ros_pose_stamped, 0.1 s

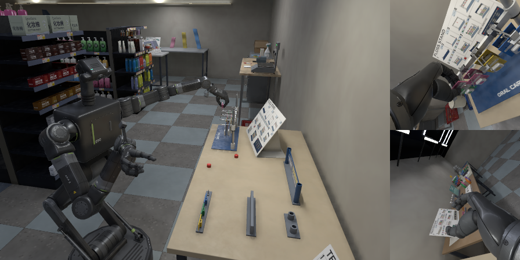R 523 -242 349, 100 -3 5, -3 -100 -3, 54, tips 15 12 124, 24 81 125, 7 81 125, -10 40 66, -21 40 60. L 408 829 234, -2 43 -90, -97 -23 -9, 6, tips 16 -35 124, 24 -57 125, 6 -56 125, -10 -42 56, -22 -42 51. Base. Camera 1026 -887 827, -40 82 -40, 90 44 1
right_pose: {position: {x: 0.5235, y: -0.2418, z: 0.3494}, orientation: {x: 0.690, y: -0.020, z: 0.723, w: 0.003}}
right_gripper: {position: 0.0536}
right_thumb: {thumb_x: 0.0152, thumb_y: 0.0122, thumb_z: 0.1244}
right_index: {index_x: 0.0236, index_y: 0.0808, index_z: 0.1255}
right_middle: {middle_x: 0.0065, middle_y: 0.0809, middle_z: 0.1252}
right_ring: {ring_x: -0.0100, ring_y: 0.0403, ring_z: 0.0661}
right_little: {little_x: -0.0211, little_y: 0.0395, little_z: 0.0595}
left_pose: {position: {x: 0.4078, y: 0.8295, z: 0.2337}, orientation: {x: -0.773, y: 0.595, z: 0.140, w: 0.169}}
left_gripper: {position: 0.0061}
left_thumb: {thumb_x: 0.0157, thumb_y: -0.0354, thumb_z: 0.1243}
left_index: {index_x: 0.0238, index_y: -0.0566, index_z: 0.1255}
left_middle: {middle_x: 0.0064, middle_y: -0.0564, middle_z: 0.1251}
left_ring: {ring_x: -0.0105, ring_y: -0.0422, ring_z: 0.0560}
left_little: {little_x: -0.0221, little_y: -0.0418, little_z: 0.0510}
base: {forward: 0.0000, left: 0.0000, turn_left: 0.000}

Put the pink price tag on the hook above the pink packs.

right_pose: {position: {x: 0.5235, y: -0.2420, z: 0.3494}, orientation: {x: 0.691, y: -0.020, z: 0.723, w: 0.003}}
right_gripper: {position: 0.0541}
right_thumb: {thumb_x: 0.0153, thumb_y: 0.0123, thumb_z: 0.1244}
right_index: {index_x: 0.0236, index_y: 0.0810, index_z: 0.1255}
right_little: {little_x: -0.0208, little_y: 0.0395, little_z: 0.0597}
left_pose: {position: {x: 0.4064, y: 0.8317, z: 0.2341}, orientation: {x: -0.772, y: 0.596, z: 0.144, w: 0.167}}
left_gripper: {position: 0.0000}
left_thumb: {thumb_x: 0.0161, thumb_y: -0.0457, thumb_z: 0.1207}
left_index: {index_x: 0.0229, index_y: -0.0516, index_z: 0.1237}
left_middle: {middle_x: 0.0063, middle_y: -0.0512, middle_z: 0.1232}
left_ring: {ring_x: -0.0107, ring_y: -0.0424, ring_z: 0.0559}
left_little: {little_x: -0.0214, little_y: -0.0410, little_z: 0.0516}
base: {forward: 0.0000, left: 0.0001, turn_left: 0.000}
